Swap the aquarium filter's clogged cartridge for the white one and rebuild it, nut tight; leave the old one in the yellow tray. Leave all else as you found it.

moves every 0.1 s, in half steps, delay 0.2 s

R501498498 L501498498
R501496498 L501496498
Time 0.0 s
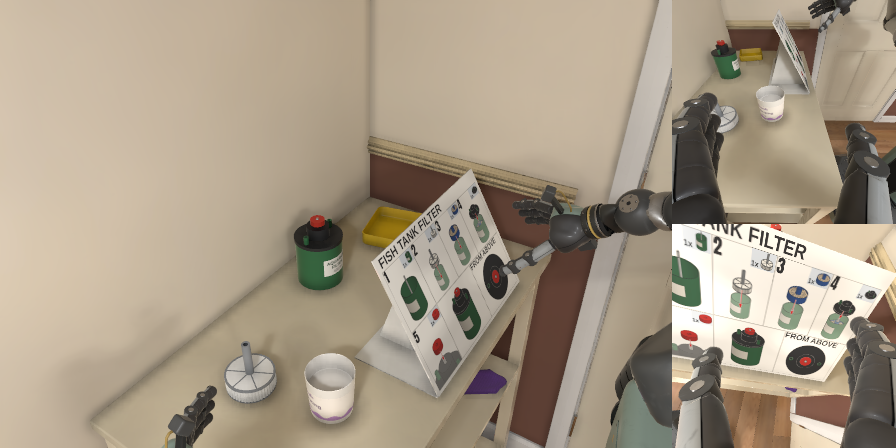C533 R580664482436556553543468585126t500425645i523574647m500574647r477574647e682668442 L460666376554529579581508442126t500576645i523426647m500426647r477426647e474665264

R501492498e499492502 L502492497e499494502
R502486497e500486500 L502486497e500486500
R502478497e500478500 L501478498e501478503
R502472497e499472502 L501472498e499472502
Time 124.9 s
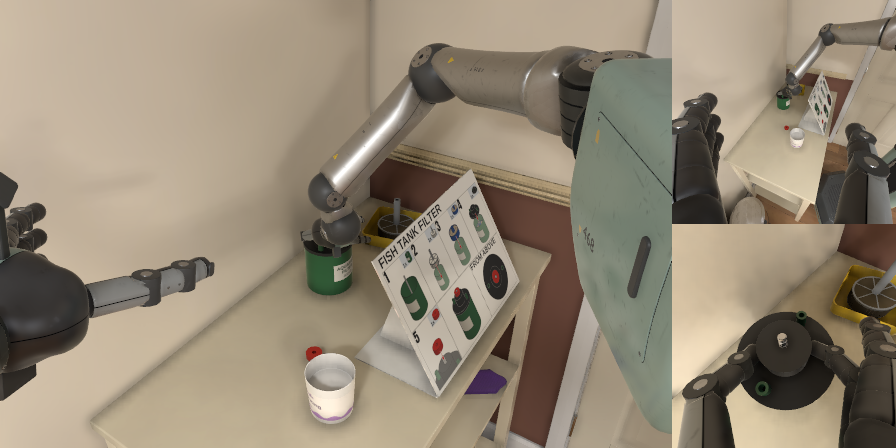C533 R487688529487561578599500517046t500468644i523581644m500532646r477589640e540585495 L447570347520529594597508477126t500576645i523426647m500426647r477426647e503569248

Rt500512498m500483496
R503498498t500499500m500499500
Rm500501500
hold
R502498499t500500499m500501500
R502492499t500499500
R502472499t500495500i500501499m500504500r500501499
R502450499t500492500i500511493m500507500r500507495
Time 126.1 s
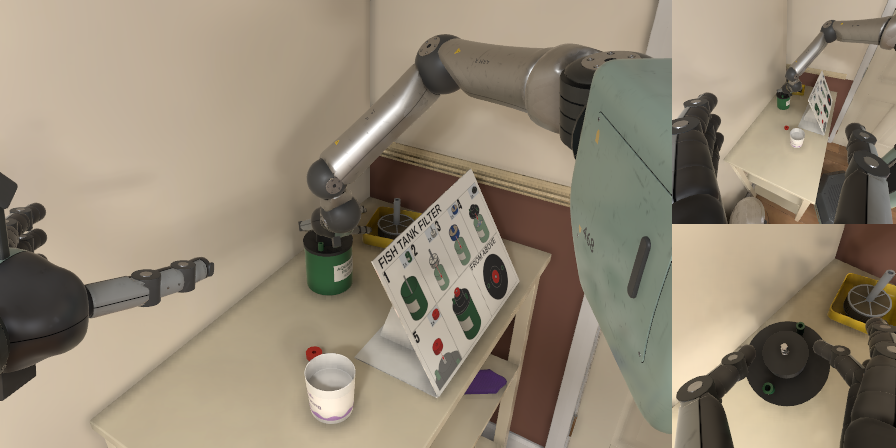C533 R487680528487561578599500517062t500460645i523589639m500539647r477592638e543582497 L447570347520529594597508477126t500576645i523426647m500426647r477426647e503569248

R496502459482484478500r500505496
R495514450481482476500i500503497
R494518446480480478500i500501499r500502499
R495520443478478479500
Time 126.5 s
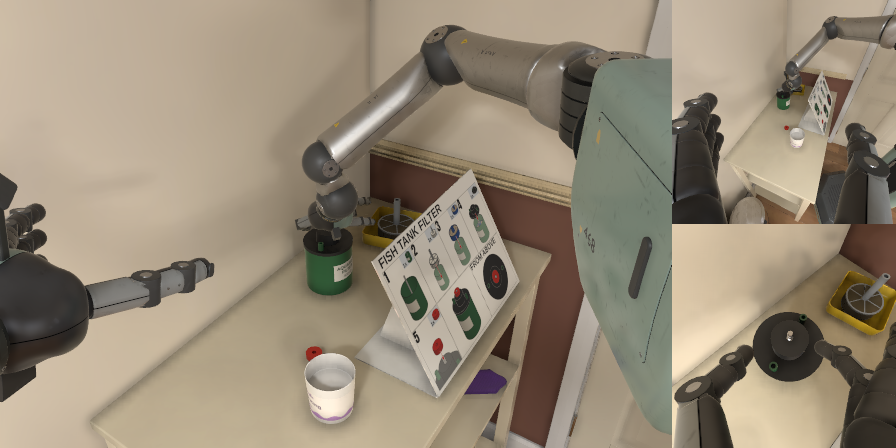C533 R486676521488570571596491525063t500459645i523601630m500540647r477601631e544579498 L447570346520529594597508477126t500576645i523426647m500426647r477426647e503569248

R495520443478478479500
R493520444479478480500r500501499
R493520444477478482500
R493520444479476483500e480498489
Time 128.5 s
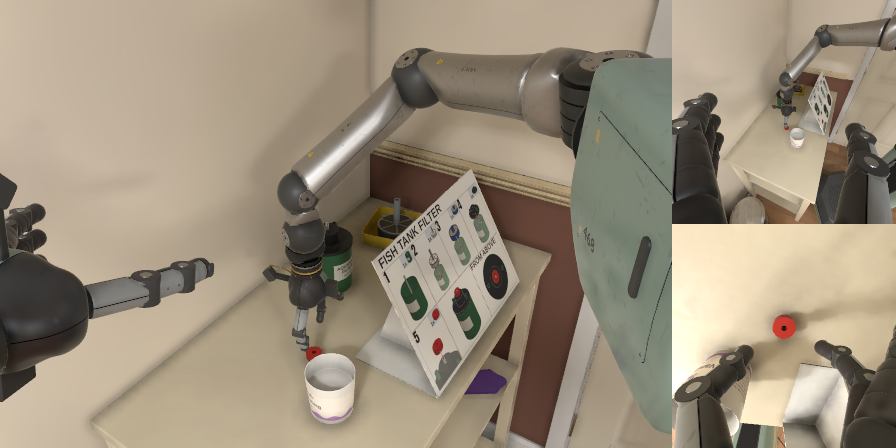C533 R478704467501600500535500594063t500459645i523602629m500540647r477601631e531586490 L447570346520529594597508477126t500576645i523426647m500426647r477426647e504569247

R503514501t500503500m500496500
R503530501t500505500m500495500
R504536499m500495500
R502536499t500505500m500495500
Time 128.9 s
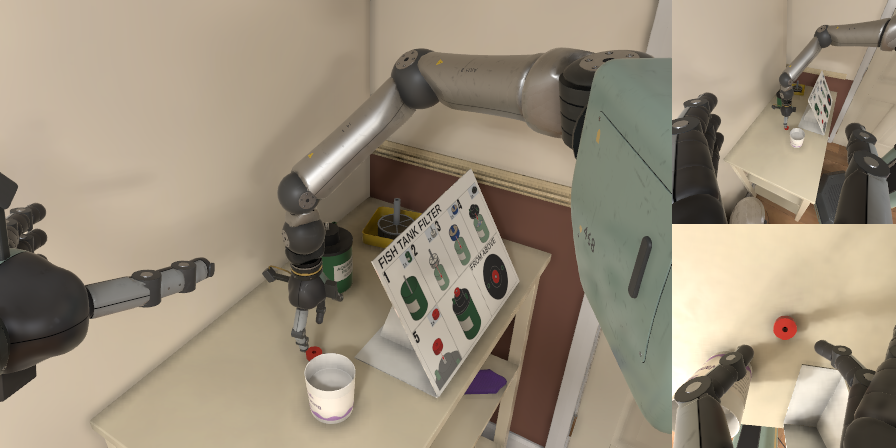C533 R478705467500600500535500594063t500459645i523602629m500540647r477601631e531586490 L447570346520529594597508477126t500576645i523426647m500426647r477426647e504569247

R503536501t500505500m500495500e483516483
R503532498t500501500m500499499
R503528498t500506499i500498502m500490498r500500499
R504524499t500501500i500501500m500498500r500502498
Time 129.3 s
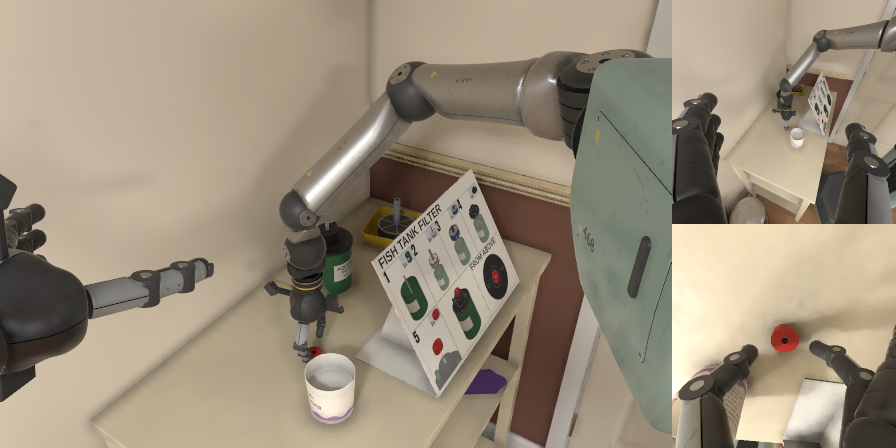C533 R478714467501600500535500594052t500464645i523602629m500534647r477601631e529591487 L447570346520529594597508477126t500576645i523426647m500426647r477426647e503569248

R503512501t500503500i500499500m500495500r500502498
Rt500500501i500501499m500503501r500503498
Rr500504496
Rr500503497
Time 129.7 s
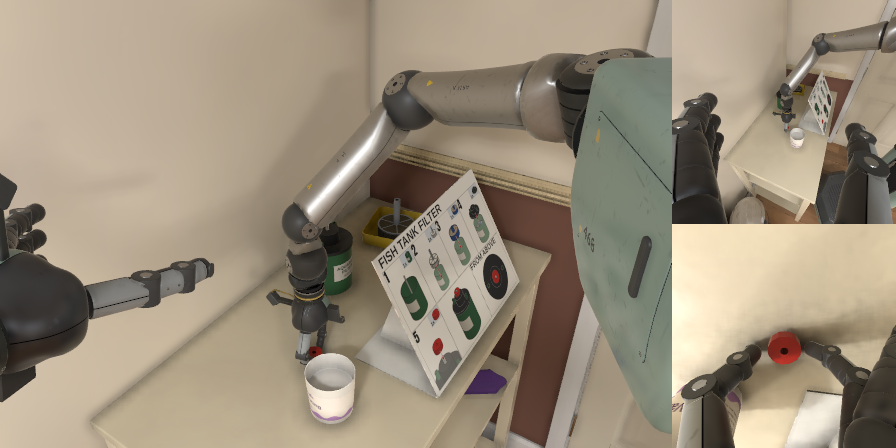C533 R478719467501600500535500594044t500467644i523603629m500529646r477599632e527593485 L447570346520529594597508477126t500576645i523426647m500426647r477426647e504569247

R502498499t500502500i500502498m500498500
Rt500505500m500495500
Rt500505500
Rt500505500m500495500
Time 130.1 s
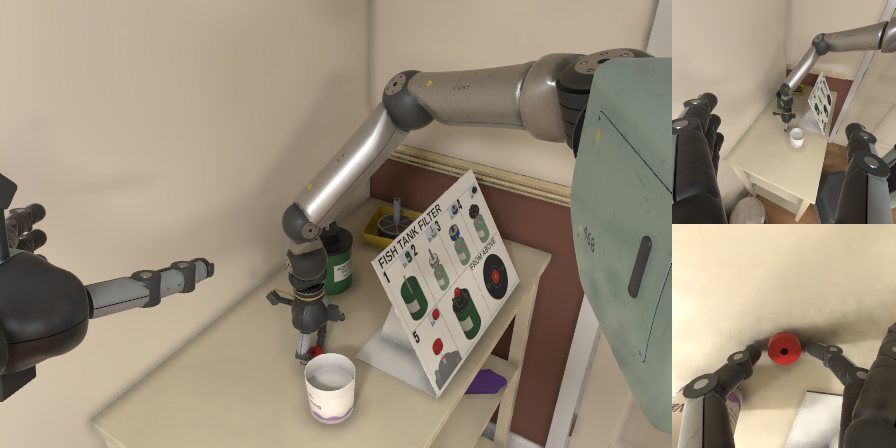C533 R478719467500600500535500594046t500467645i523601631m500530647r477603629e528593485 L447570346520529594597508477126t500576645i523426647m500426647r477426647e504569247

Rt500505500m500495500
Rt500505500m500495500
Rt500505500m500495500
Rt500501500m500499500
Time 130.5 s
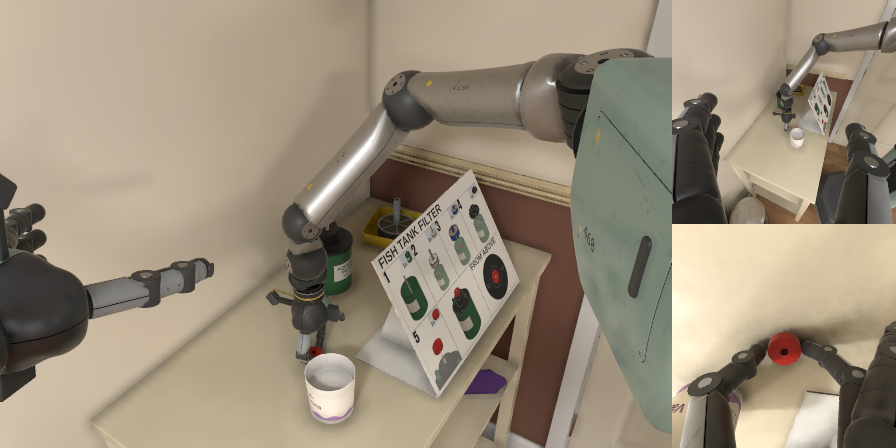C533 R478719467500600500535500594035t500472645i523600632m500525647r477603629e527593485 L447570346520529594597508477126t500576645i523426647m500426647r477426647e504569247

Rt500508497i500502498m500488496r500497502
Rt500516494i500499501m500476490r500494505
R502494499t500522491i500495504m500468485r500494505
R502468499t500520492i500493505r500494505
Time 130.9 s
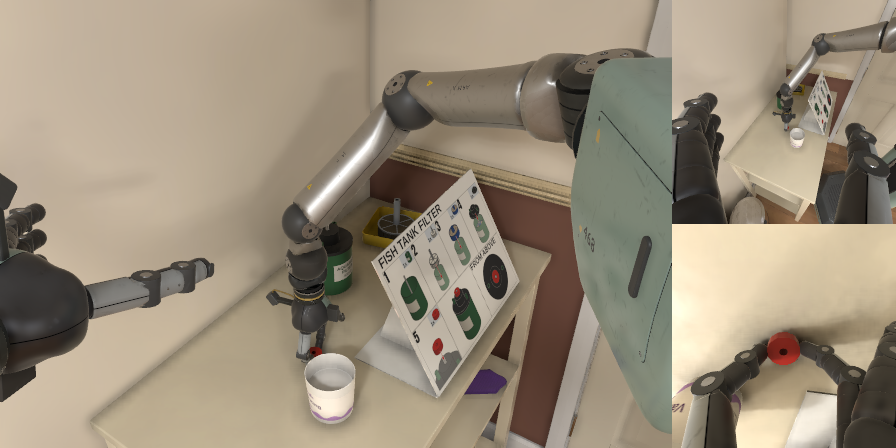C533 R478719467500600500535500594029t500475645i523599632m500522646r477601630e527593485 L447570346520529594597508477126t500576645i523426647m500426647r477426647e504569247

R501436502t500520492i500493505r500494505
R503414505i500493505r500493505
R504404509i500493504r500493504
R503400522t500520493i500493504m500469486r500493504
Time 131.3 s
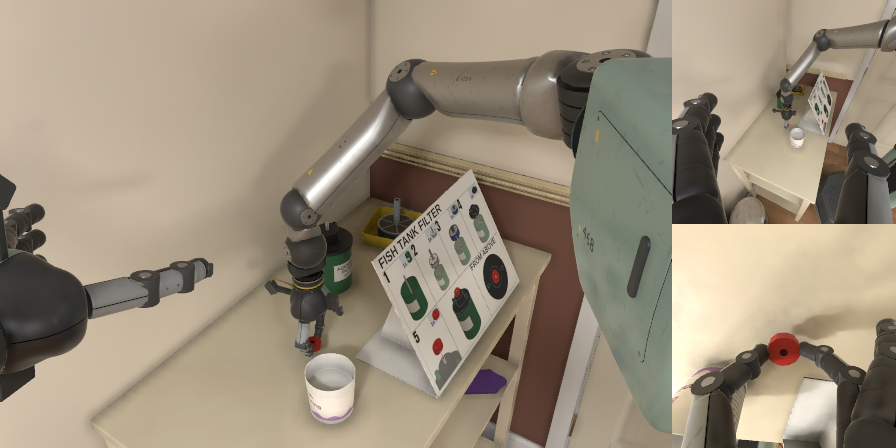C533 R478710468500600500535500594027t500477644i523592638m500521646r477594636e529589488 L447570346520529594597508477126t500576645i523426647m500426647r477426647e503569247

R507408539500502500500r500493504
R508416558500508500500i500495503r500493504
R510430571501512497500i500495503r500493504
R511442582501512497500r500494503
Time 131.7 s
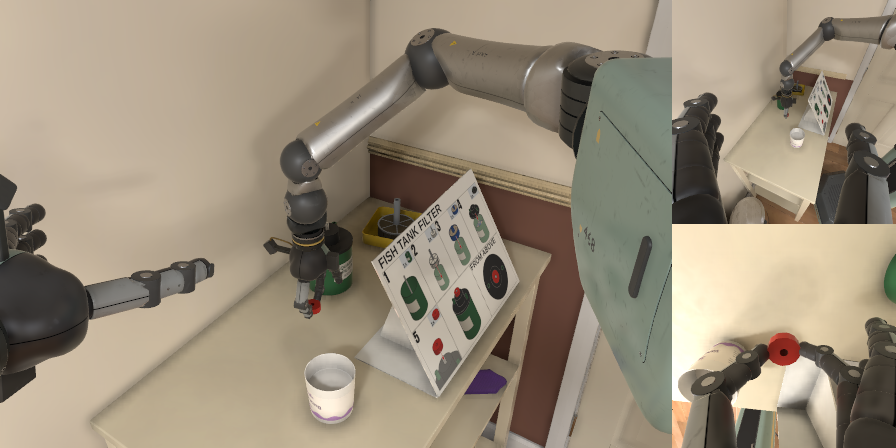C533 R479689474499600500536500593027t500477644i523585642m500521646r477586641e537579495 L447570346520528594597508477126t500576645i523426647m500426647r477426647e504569247

R513454589500512500500i500498501r500495503
R514458595500512500500
R514462595502512499500
R514464595502512499500
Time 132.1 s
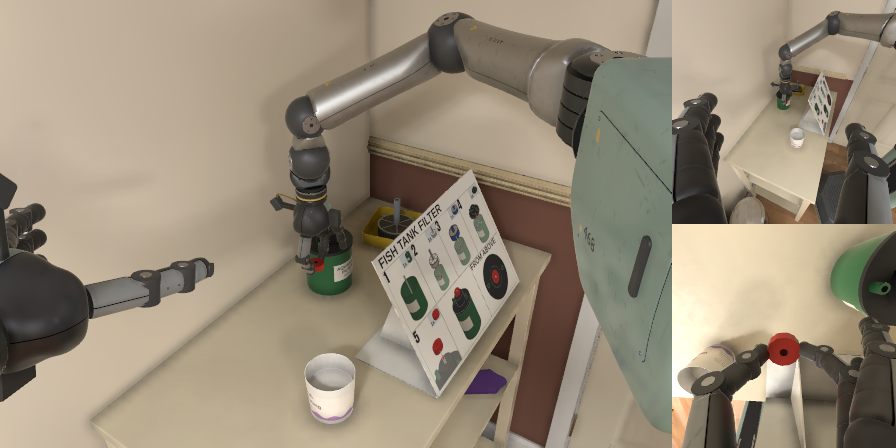C533 R481678493500600500545501589027t500477644i523581644m500521646r477580644e547574500 L447570346520529594597508477126t500576645i523426647m500426647r477426647e503569248

R514464595500512500500
R512462594500512500500e497486499
R513466589503512501500e491486497
R512478577503510501500
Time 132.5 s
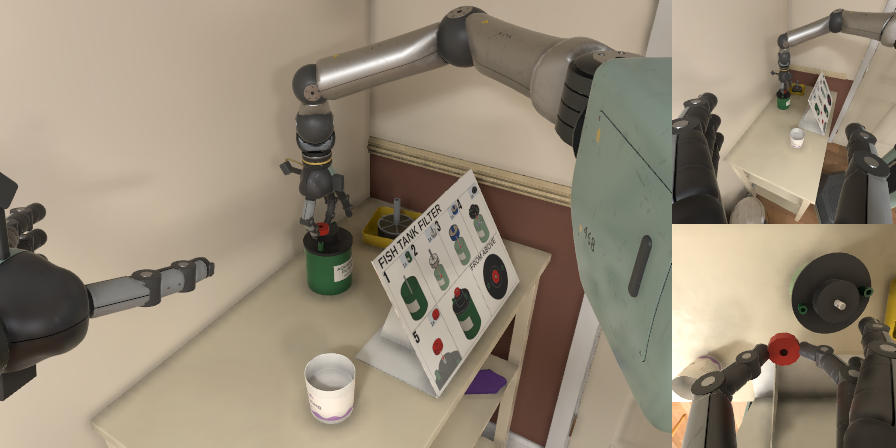C533 R484670514500600499553501585027t500477644i523581644m500521646r477578645e552572501 L447570347520529594597508477126t500576645i523426647m500426647r477426647e503569248

R512498560502508499500
R508522536
R503534518
R503524505
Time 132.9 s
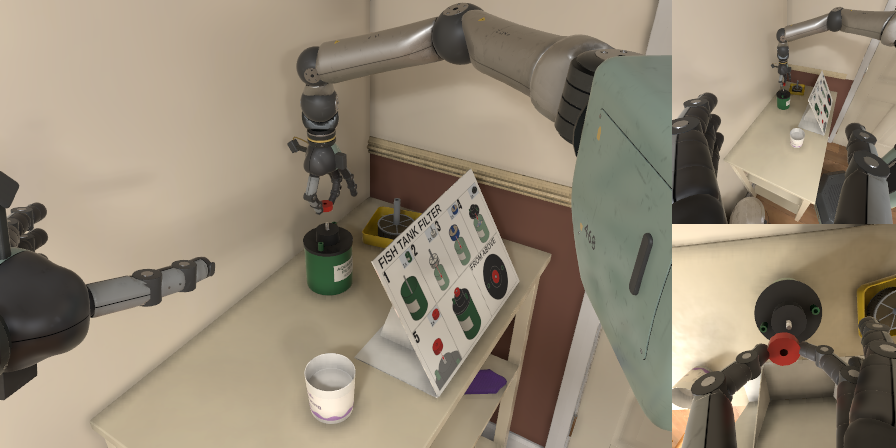C533 R486668529500600499559500581027t500477644i523581644m500521646r477578645e550571501 L447570347520529594597508477126t500576645i523426647m500426647r477426647e504569247

R503506498
hold
hold
hold
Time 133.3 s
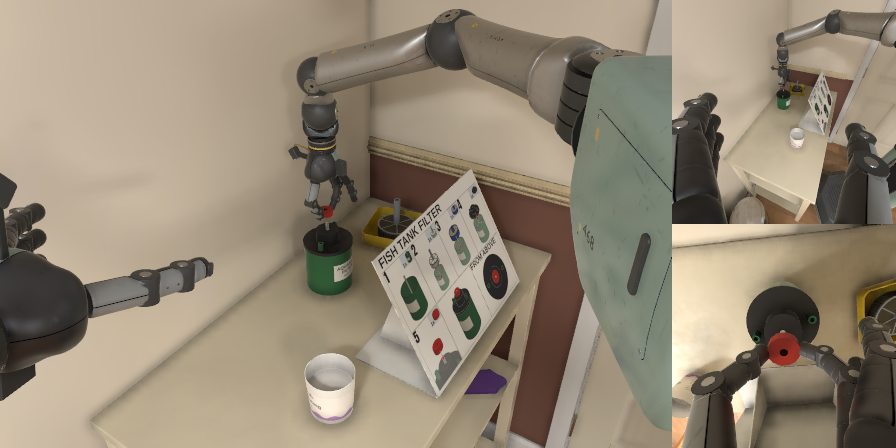C533 R486673531501600500559500581027t500477644i523581644m500521646r477578645e548573500 L447570347520529594597508477126t500576645i523426647m500426647r477426647e504569247

hold
R501498497
R499498496
hold
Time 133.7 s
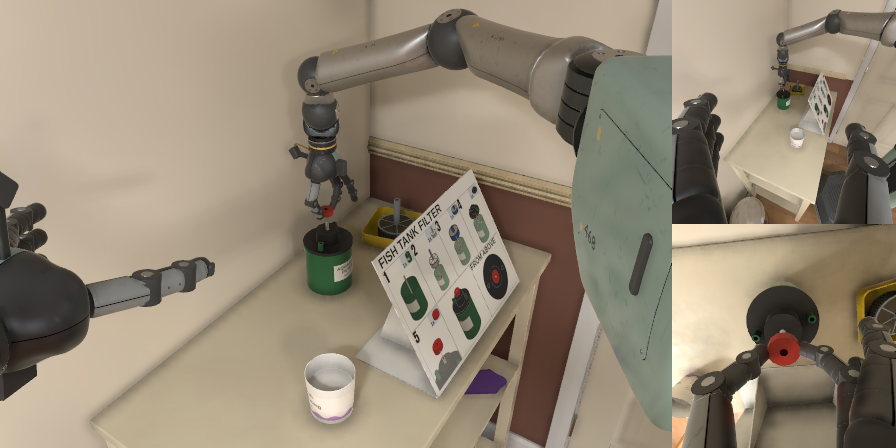C533 R486672531500600500559500581027t500477644i523581644m500521646r477578645e548573500 L447570347520529594597508477126t500576645i523426647m500426647r477426647e504569247

hold
hold
R505506497
R507514495
R505518497
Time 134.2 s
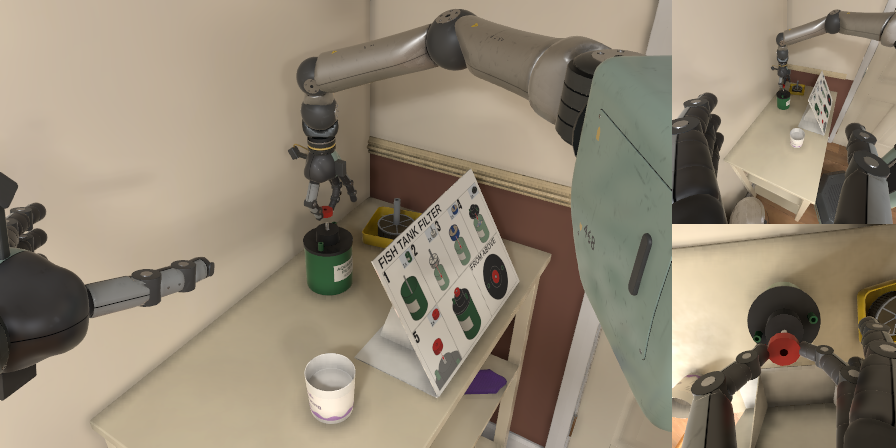C533 R486673531500600500559500581027t500477644i523581644m500521646r477578645e547573500 L447570347520529594597508477126t500576645i523426647m500426647r477426647e504569247

R502516496
R502514496
R503512498
R503506498
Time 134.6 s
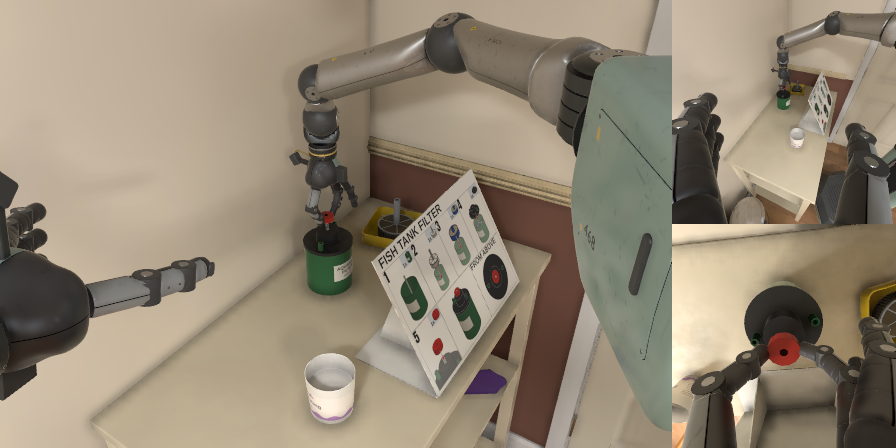C533 R486677531500600500559500581027t500477644i523581644m500521646r477578645e547574500 L447570347520529594597508477126t500576645i523426647m500426647r477426647e504569247

hold
hold
R503500498
R502506496
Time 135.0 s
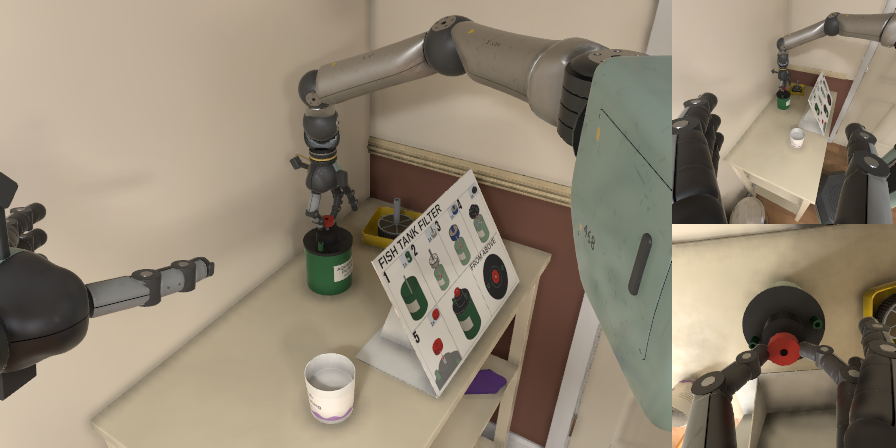C533 R487679531500600500559500581027t500477644i523581644m500521646r477578645e547575499 L447570347520529594597508477126t500576645i523426647m500426647r477426647e504569247

R502508496
R502508499500508500500
R502504499500546500500
R501500497501588502500
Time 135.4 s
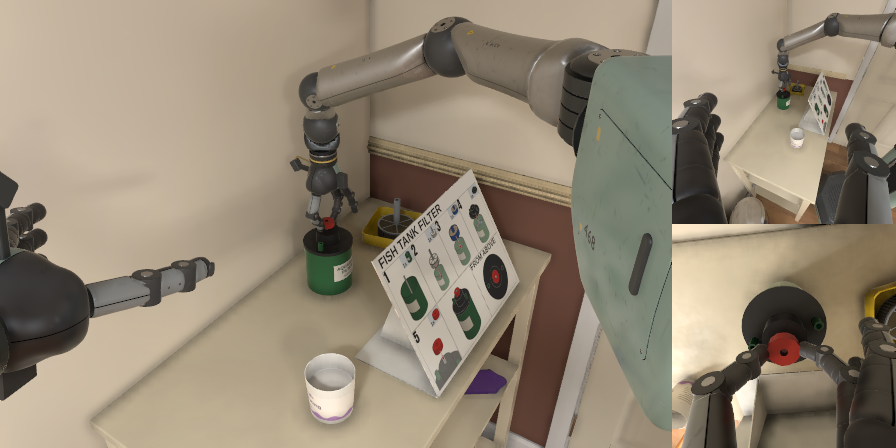C533 R487680530500600500559500581027t500477644i523581644m500521646r477578645e546576499 L447570347520529594597508477126t500576645i523426647m500426647r477426647e504569247

R502502499501608502500
R502500499500610500500
R502500499500610500500
R502502499503612501500
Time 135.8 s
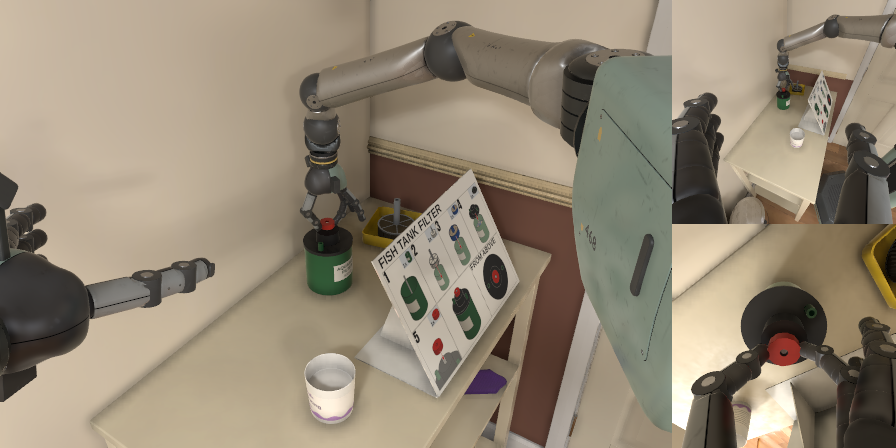C533 R487680530500600500592500538027t500477644i523581644m500521646r477578645e547578499 L447570346520529594597508477126t500576645i523426647m500426647r477426647e503569248

R502500499503612501500
R503500498500612500500
R502502499500610500500e494506495
R503500498501610502500
